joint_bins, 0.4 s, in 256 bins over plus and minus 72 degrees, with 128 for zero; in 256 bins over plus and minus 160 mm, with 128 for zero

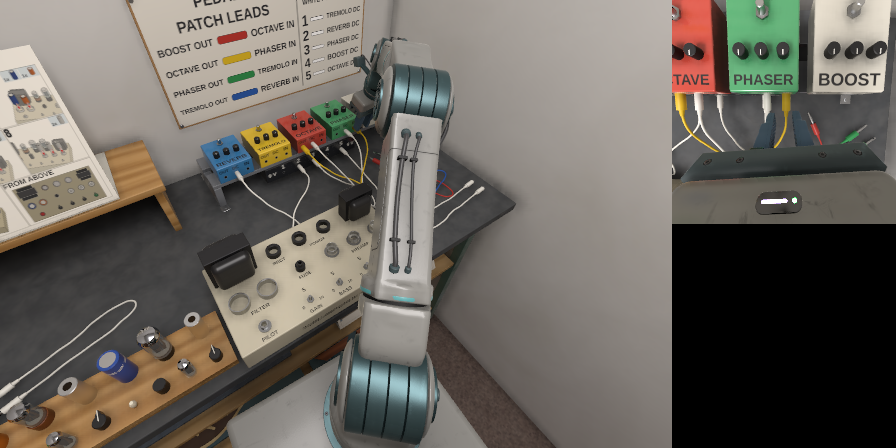R joints 39 51 9 59 8 56 -47, 676 -368 130, 34 5 -94, 15 -99 0, 23. Torso joints 518. Base. Head -30 50. Camera -9 112 666, 56 -32 -76, -50 -87 0

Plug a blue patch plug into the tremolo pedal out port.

146 119 144 146 126 135 76 54 128 128 128 128 128 128
